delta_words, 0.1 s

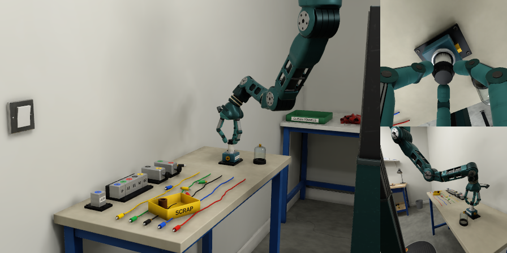R 178 419 1947, 0 100 0, 100 0 3, 32, tips 0 -24 152, 21 12 152, -21 12 152. Base. Camera 519, 0 18 98, 100 0 0

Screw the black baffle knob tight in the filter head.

R right 0 ccw 28 close 9t500504500i496498500m504498500 B500500500
